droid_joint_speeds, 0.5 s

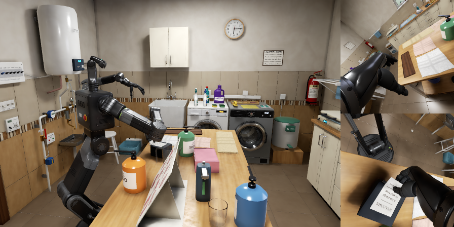R joints 49 51 -57 121 76 -94 -47, 329 -211 952, 14 -41 -90, -29 85 -44, 7, tips 15 43 124, 21 69 126, 4 60 125, -13 68 121, -28 75 109. L joints 122 68 -100 118 94 -52 20, 450 202 1233, 21 -15 -97, -79 55 -26, 94, tips 15 8 124, 21 -101 125, 4 -101 126, -13 -101 122, -28 -101 104. Torso joints 375. Base. Camera -566 -1540 1537, 61 76 -23, 78 -62 -1

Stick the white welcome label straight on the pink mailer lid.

[0.05, 0.04, 0.05, 0.00, 0.08, -0.04, -0.02, 1.00, 0.000, -0.003, 0.001, 0.000, -0.020, 0.000, 0.000, -0.009, 0.001, 0.000, -0.012, 0.000, 0.000, -0.015, 0.000, 0.00, 0.00, 0.00, 0.00, 0.00, 0.00, 0.00, 0.02, 0.000, 0.000, 0.000, 0.000, 0.000, 0.000, 0.000, 0.000, 0.000, 0.000, 0.000, 0.000, 0.000, 0.000, 0.000, 0.000, 0.000, 0.000, 0.000]
